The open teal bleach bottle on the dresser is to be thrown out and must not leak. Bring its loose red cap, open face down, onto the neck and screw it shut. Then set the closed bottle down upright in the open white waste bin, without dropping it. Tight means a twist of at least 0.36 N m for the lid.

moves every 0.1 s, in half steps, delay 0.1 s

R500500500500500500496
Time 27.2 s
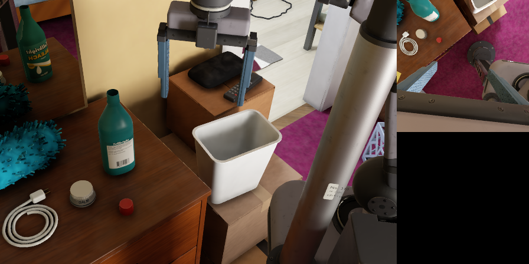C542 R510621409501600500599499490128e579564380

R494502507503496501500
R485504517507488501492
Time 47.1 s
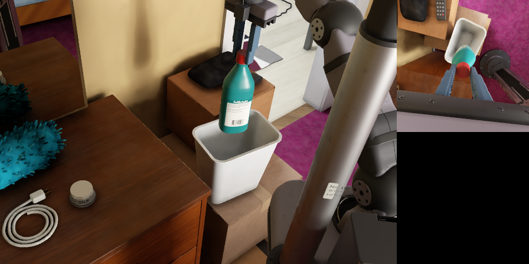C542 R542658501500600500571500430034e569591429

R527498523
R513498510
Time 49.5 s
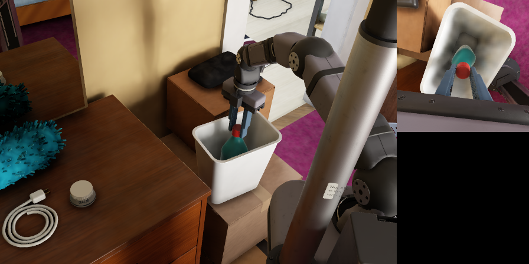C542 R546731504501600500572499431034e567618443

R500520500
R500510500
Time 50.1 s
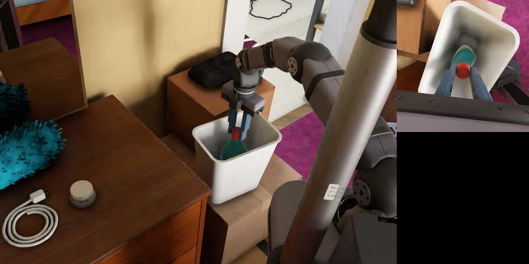C542 R546733504500600500572500431034e567621444

hold
R499502498500500500500
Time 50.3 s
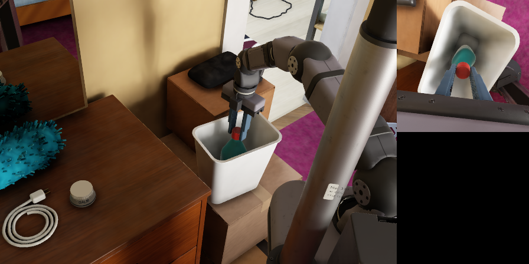C542 R546733504500600500573500432049e567620444

R499500498
R499496498
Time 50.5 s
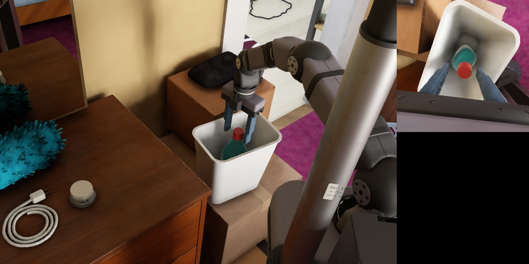C542 R546734504500600500573500431069e567621444

R502486499
R502470499
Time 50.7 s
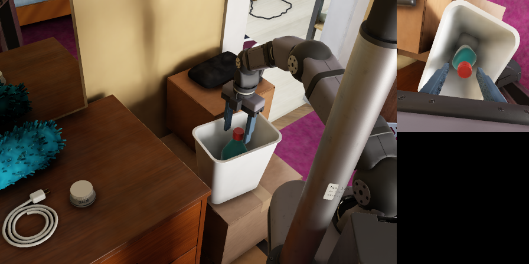C542 R546733504500600500573500431069e567620443

R500450500
R500430500
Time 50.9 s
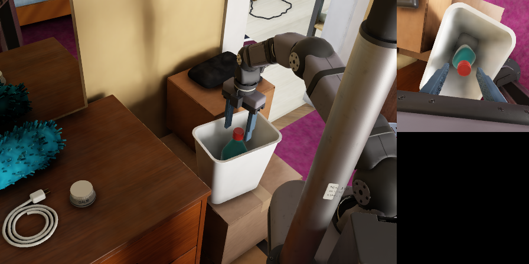C542 R546729504500600500573500431069e567618443

R499414498
R499404498
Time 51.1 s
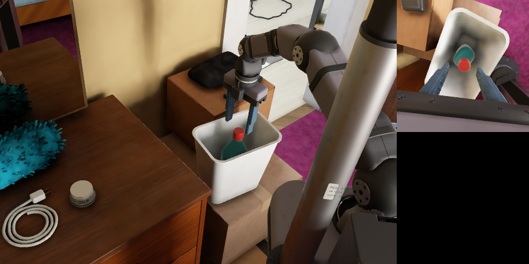C542 R546721504500600501573500431069e568613442

R501408497
R502422499
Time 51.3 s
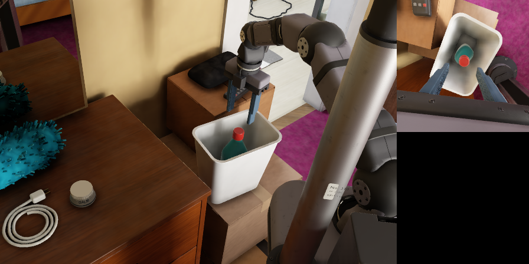C542 R546710504500600501573501431069e569607439

R500442500
R500462500
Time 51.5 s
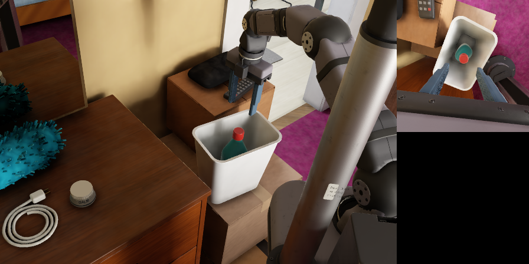C542 R546702504500600501573500431069e569602437

R500482500
hold
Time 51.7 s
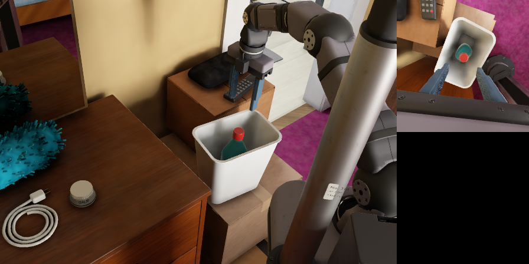C542 R546699504500600501573500431069e570601436

hold
hold
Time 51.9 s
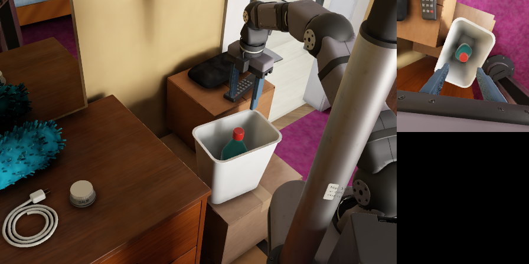C542 R546699504500600500573500431069e570601436

hold
hold
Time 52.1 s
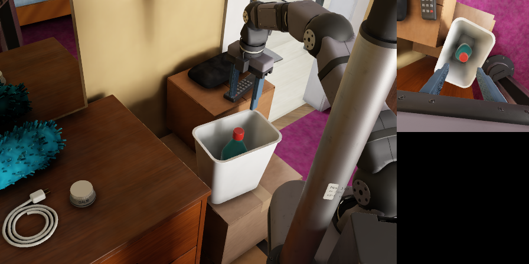C542 R546699504500600500573500431069e570601436

hold
hold
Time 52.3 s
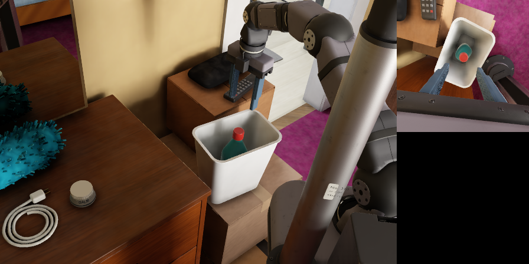C542 R546699504500600500573500431069e570601436

hold
hold
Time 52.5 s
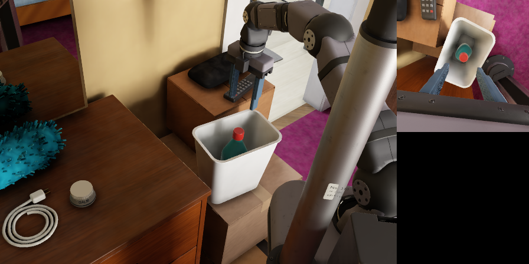C542 R546699504500600500573500431069e570601436

hold
hold
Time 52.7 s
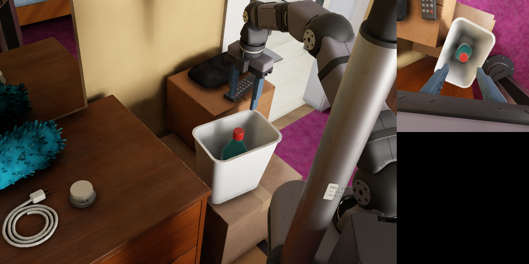C542 R546699504500600500573500431069e570601436

done
